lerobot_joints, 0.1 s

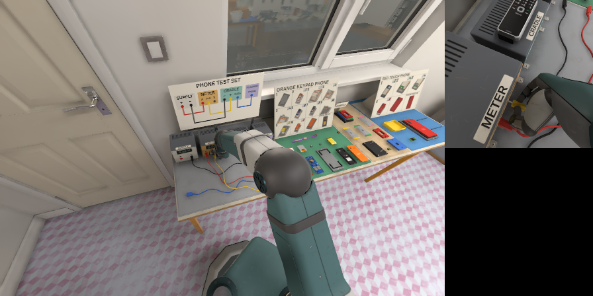R joints -67 45 87 34 113, 286 599 19, -35 61 -72, 62 -43 -66, 2, tips 17 33 106, 19 55 108, 7 45 63. Torso joints 473. Base. Head 46 52. Camera -8 227 696, 43 44 -79, 72 -70 0
{"j1.pos": -67.1, "j2.pos": 45.0, "j3.pos": 86.6, "j4.pos": 34.1, "j5.pos": 113.0, "grip.pos": 2, "thumb_x.pos": 16.7, "thumb_y.pos": 32.8, "thumb_z.pos": 105.6, "index_x.pos": 18.7, "index_y.pos": 55.0, "index_z.pos": 107.5, "middle_x.pos": 6.7, "middle_y.pos": 45.1, "middle_z.pos": 62.6, "t1.pos": 473.3, "forward.pos": 0.0, "left.pos": 0.0, "turn_left.pos": 0.0, "pan.pos": 46.0, "tilt.pos": 52.1}

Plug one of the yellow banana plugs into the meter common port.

{"j1.pos": -67.2, "j2.pos": 45.2, "j3.pos": 86.2, "j4.pos": 34.3, "j5.pos": 113.0, "grip.pos": 0, "thumb_x.pos": 17.7, "thumb_y.pos": 36.3, "thumb_z.pos": 103.6, "index_x.pos": 19.8, "index_y.pos": 47.9, "index_z.pos": 103.4, "middle_x.pos": 6.7, "middle_y.pos": 45.1, "middle_z.pos": 63.0, "t1.pos": 473.3, "forward.pos": 0.0, "left.pos": 0.0, "turn_left.pos": 0.0, "pan.pos": 45.9, "tilt.pos": 52.1}
